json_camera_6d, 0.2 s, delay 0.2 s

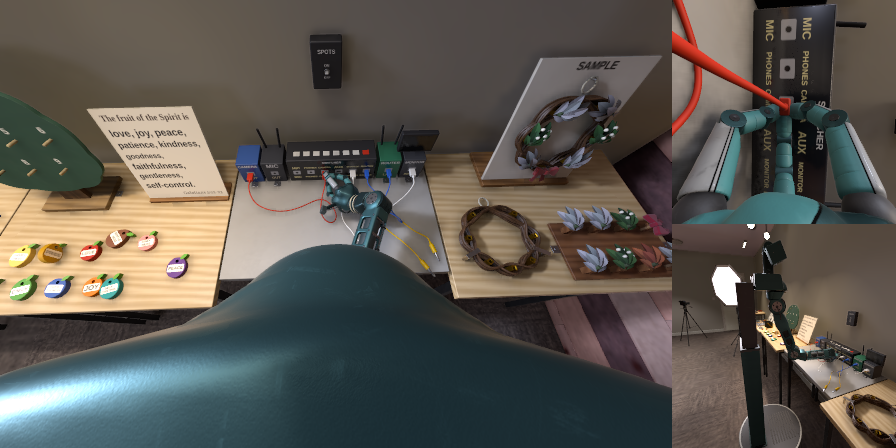R -25 -170 825, -51 -71 49, 40 -70 -60, 2, tips 0 -11 152, 12 7 151, -2 1 146. Base. Head 1 64. Camera 717, 0 -44 -90
{"arm": {"position": [-0.025, -0.170, 0.825], "rotation": [-0.762, 0.112, -0.638, 0.397, -0.698, -0.596], "gripper": 0.002, "thumb": [0.000, -0.011, 0.152], "index": [0.012, 0.007, 0.151], "middle": [-0.002, 0.001, 0.146]}, "base": [0.000, 0.000, 0.000], "head": [0.025, 1.120]}

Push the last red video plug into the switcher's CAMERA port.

{"arm": {"position": [-0.027, -0.181, 0.829], "rotation": [-0.762, 0.112, -0.638, 0.397, -0.698, -0.596], "gripper": 0.014, "thumb": [0.002, 0.011, 0.138], "index": [-0.013, -0.015, 0.130], "middle": [0.014, -0.008, 0.133]}, "base": [0.000, 0.000, 0.001], "head": [0.025, 1.120]}
